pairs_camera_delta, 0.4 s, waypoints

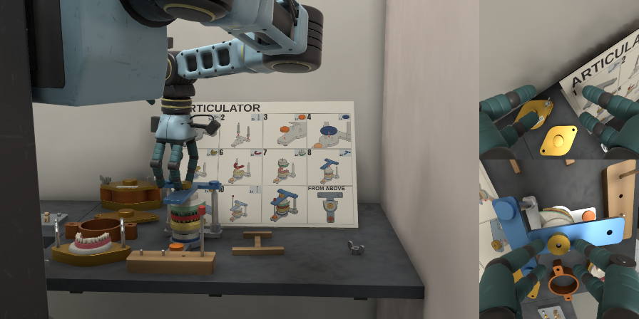R -128 40 1197, -4 98 20, -34 18 -92, 35, tips 19 -25 132, 19 26 131, -19 26 131, -19 -25 131. L -169 -137 1408, 32 67 67, 78 21 -59, 49, tips 18 33 116, 19 -33 116, -19 -32 116, -19 32 116. Base. Camera 398, -1 -98 -19

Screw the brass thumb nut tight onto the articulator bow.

R: position x=+0 y=+0 z=+0 rotation rx=+0.0 ry=+0.1 rz=+0.0 grip=-26 thumb thumb_x=+0 thumb_y=+14 thumb_z=-3 index index_x=+0 index_y=-18 index_z=-4 middle middle_x=+0 middle_y=-18 middle_z=-4 ring ring_x=+0 ring_y=+19 ring_z=-5 | L: position x=+0 y=+0 z=+0 grip=+1 thumb thumb_x=+0 thumb_y=-1 thumb_z=+0 index index_x=+0 index_y=+0 index_z=+0 middle middle_x=+0 middle_y=+0 middle_z=+0 ring ring_x=+0 ring_y=+0 ring_z=+1 | base forward=+0 left=+0 turn_left=+0.0
